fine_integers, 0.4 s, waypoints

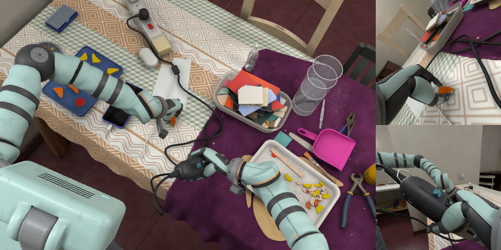R 446 -23 153, -67 48 -56, 46 87 20, 14, tips 9 14 106, 16 45 102, 4 35 93. L 592 142 11, 0 0 -100, -99 12 0, 9, tips 13 -25 105, 13 -57 106, 5 -36 59. Base. Camera 126 -202 1155, 38 23 -90, 63 -77 7
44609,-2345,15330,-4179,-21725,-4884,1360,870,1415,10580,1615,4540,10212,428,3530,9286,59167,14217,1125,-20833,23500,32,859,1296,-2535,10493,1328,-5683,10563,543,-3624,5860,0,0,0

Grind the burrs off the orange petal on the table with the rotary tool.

44612,-2354,15448,-4191,-21761,-4864,26,1082,3031,10487,1677,3006,9491,510,2943,8704,59138,14218,1162,-20833,23500,29,0,1310,-3108,10374,1387,-5139,10462,544,-3724,5633,-5,-11,0
